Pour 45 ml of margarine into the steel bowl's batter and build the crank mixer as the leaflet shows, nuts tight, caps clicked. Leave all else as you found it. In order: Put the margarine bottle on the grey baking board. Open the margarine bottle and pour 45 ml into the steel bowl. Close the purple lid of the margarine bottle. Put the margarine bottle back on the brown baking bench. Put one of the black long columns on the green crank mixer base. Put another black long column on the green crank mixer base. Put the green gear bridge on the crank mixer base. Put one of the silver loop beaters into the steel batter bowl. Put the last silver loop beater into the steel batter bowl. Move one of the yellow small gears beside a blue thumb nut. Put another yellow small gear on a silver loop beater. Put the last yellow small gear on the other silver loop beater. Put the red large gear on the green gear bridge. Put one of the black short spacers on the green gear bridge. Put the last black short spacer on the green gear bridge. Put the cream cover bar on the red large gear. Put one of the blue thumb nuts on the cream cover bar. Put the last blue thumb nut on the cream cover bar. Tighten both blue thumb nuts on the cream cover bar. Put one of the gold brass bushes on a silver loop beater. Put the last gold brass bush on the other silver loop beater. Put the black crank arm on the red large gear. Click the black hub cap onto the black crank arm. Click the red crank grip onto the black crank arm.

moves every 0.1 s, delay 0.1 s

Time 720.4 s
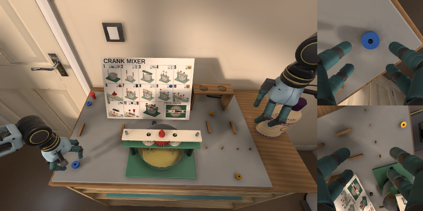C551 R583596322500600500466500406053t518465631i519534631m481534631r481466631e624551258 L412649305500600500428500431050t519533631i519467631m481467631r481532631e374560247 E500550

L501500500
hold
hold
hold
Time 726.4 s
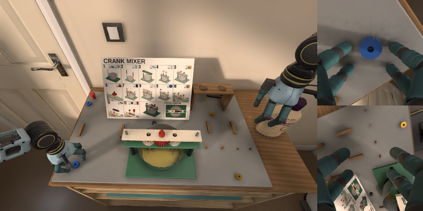C551 R583596322500600500466500406053t518465631i519534631m481534631r481466631e624551258 L411657305500600499428500430050t519533631i519467631m481467631r481532631e375563250 E500550

hold
hold
Lt500492500i500508500m500508500r500492500
Lt500488500i500512500m500512500r500488500
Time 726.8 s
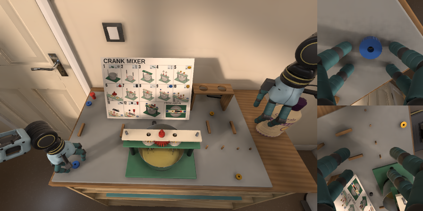C551 R583596322500600500466500406053t518465631i519534631m481534631r481466631e624551258 L411657305500600499428500430050t519533631i519467631m481468631r481532631e375563250 E500550

Lt500488500i500512500m500512500r500488500
Lt500488500i500512500m500512500r500488500
Lt500498499i500504499m500503499r500497499
Lt500495498i500509497m500506498r500493498
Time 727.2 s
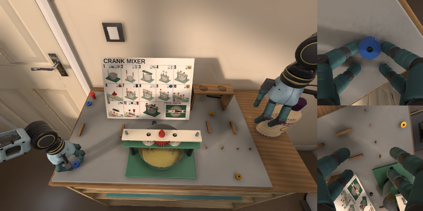C551 R583596322500600500466500406053t518465631i519534631m481534631r481466631e624551258 L411657305500600499428500430026t519520632i519478632m481482631r481518631e375563250 E500550

Lt500492496i500515494m500511495r500489495
Lt500489496i500516494m500512495r500488495
L501495499t500488496i500517494m500511496r500490496
L504483499t500489497m500506498
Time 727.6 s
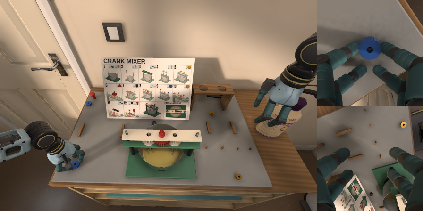C551 R583596322500600500466500406053t518465631i519534631m481534631r481466631e624551258 L411657305500600499428500430024t519520630i519480631m481491627r481508627e375563250 E500550

L509469500m500503500r500497500
L519457501t500491498i500515495m500500501r500500501
L527451502t500490497i500517495m500502500r500498500
L533449503t500489497i500517494m500502499
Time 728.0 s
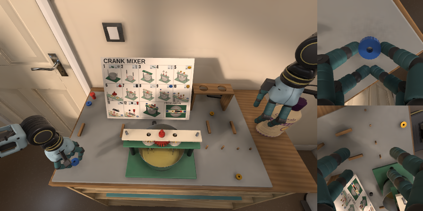C551 R583596322500600500466500406053t518465631i519534631m481534631r481466631e624551258 L417643306500600500429500430024t519519631i519480631m481493627r481507627e374560249 E500550

L535448504
L535448504
L535448503e506497523
L534448503
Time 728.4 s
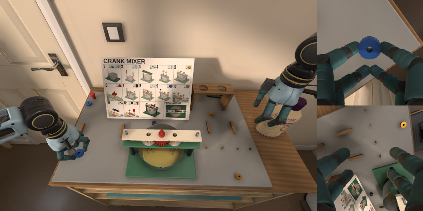C551 R583596322500600500466500406053t518465631i519534631m481534631r481466631e624551258 L429624307500600500429500430023t519519631i519480631m481493627r481507627e375560254 E500550

L535448503
L537449503500501500500
L540453503
L547461504
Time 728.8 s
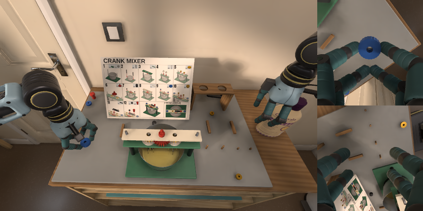C551 R583595322500600500466500406053t518465631i519534631m481534631r481466631e624551258 L442606309500600500428500431023t519519631i519480631m481493627r481507627e379558266 E500550

L553472505500500500500e533499551
L559484506e539498552
L561493506
L562498506
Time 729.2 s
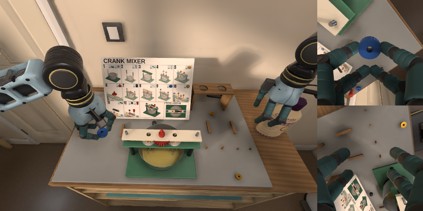C551 R583596322501600500466500406053t518465631i519534631m481534631r481466631e624551258 L462599311499600500428499431023t519519631i519480631m481493627r481507627e393558284 E500550

L562499506
L562500506
L562500505
L562501506
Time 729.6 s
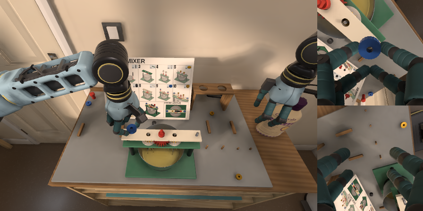C551 R583595322500600500466500406053t518465631i519534631m481534631r481466631e623551257 L484599313499600499428498431023t519519631i519480631m481493627r481507627e412558297 E500550

L562502506
L562503506
L561503506e559494510
Re499497500 L560503506
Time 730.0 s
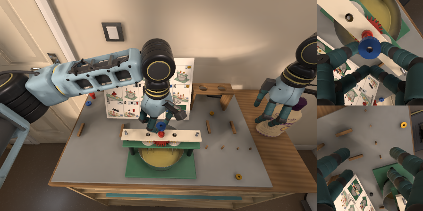C551 R583595322500600500466500406053t518465631i519534631m481534631r481466631e623551257 L504600316498600499428498430023t519519631i519480631m481493627r481507627e433557303 E500550

L556503505
L546502504
L534502503
L519501502
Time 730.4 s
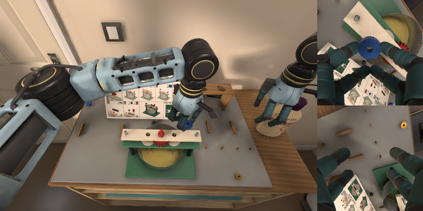C551 R583595322500600500466500406053t518465631i519534631m481534631r481466631e623550257 L523601318498600499428498430023t519519631i519480631m481493627r481507627e450555303 E500550

hold
Lt500492497i500514495m500499500r500501500
L498499499501500499500t500495499i500509498m500494502r500506502
Li500508498m500494502
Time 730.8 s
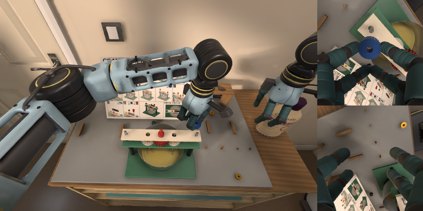C551 R583595322500600500466500406053t518465631i519534631m481534631r481466631e623550257 L526601318499600500428499431024t519520631i519480631m481492627r481508627e452555302 E500550

hold
hold
hold
hold
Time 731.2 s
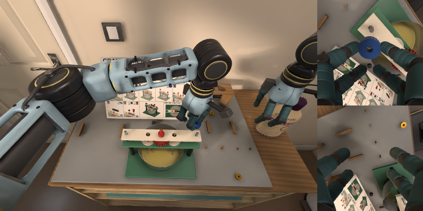C551 R583596322500600500466500406053t518465631i519534631m481534631r481466631e623550257 L526601318500600500428500431025t519520631i519479631m481487629r481512629e452555303 E500550

hold
hold
hold
hold
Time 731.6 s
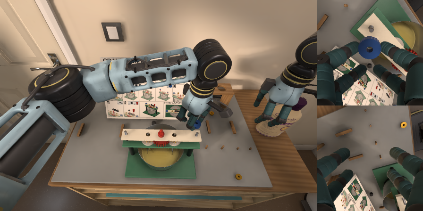C551 R583595322500600500466500406053t518465631i519534631m481534631r481466631e623550257 L526601318500600500428500431025t519520631i519479631m481487629r481512629e452555303 E500550

hold
hold
hold
hold
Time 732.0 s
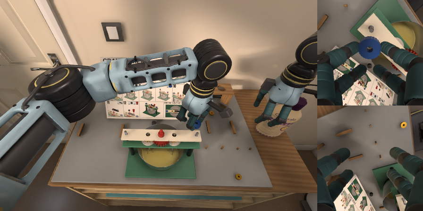C551 R583595322500600500466500406053t518465631i519534631m481534631r481466631e623550257 L526601318500600500428500431025t519520631i519479631m481487629r481512629e452555303 E500550

hold
hold
hold
hold
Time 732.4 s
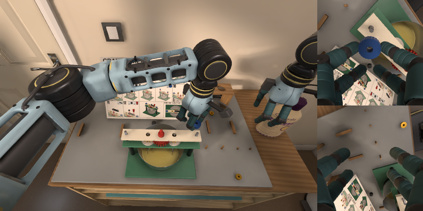C551 R583595322500600500466500406053t518465631i519534631m481534631r481466631e623550257 L526601318500600500428500431025t519520631i519479631m481487629r481512629e452555303 E500550

hold
hold
hold
hold
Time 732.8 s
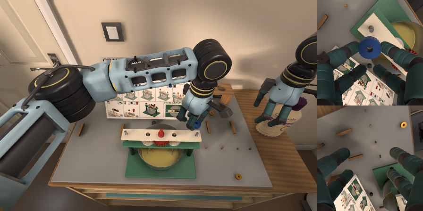C551 R583595322500600500466500406053t518465631i519534631m481534631r481466631e623550257 L526601318500600500428500431025t519520631i519479631m481487629r481512629e452555303 E500550

hold
hold
hold
hold
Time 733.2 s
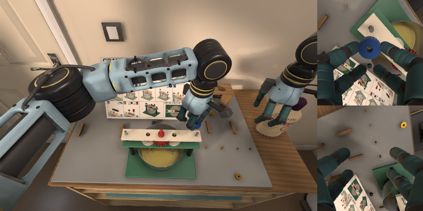C551 R583595322500600500466500406053t518465631i519534631m481534631r481466631e623550257 L526601318500600500428500431025t519520631i519479631m481487629r481512629e452555303 E500550

hold
hold
hold
hold
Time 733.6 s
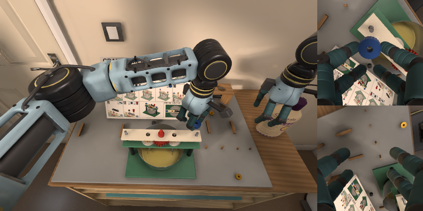C551 R583595322500600500466500406053t518465631i519534631m481534631r481466631e623550257 L526601318500600500428500431025t519520631i519479631m481487629r481512629e452555303 E500550

hold
hold
hold
hold
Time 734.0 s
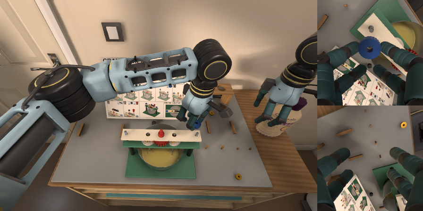C551 R583595322500600500466500406053t518465631i519534631m481534631r481466631e623550257 L526601318500600500428500431025t519520631i519479631m481487629r481512629e452555303 E500550

hold
hold
hold
L499500499
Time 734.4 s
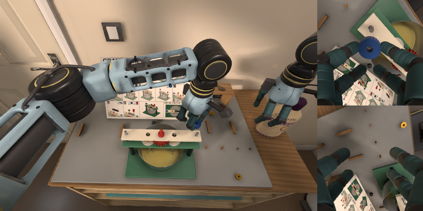C551 R583595322500600500466500406053t518465631i519534631m481534631r481466631e623550257 L526601318500600500428500431025t519520631i519479631m481487629r481512629e452555303 E500550

L500501498
L501503496
L501503495499500499500
L501504495
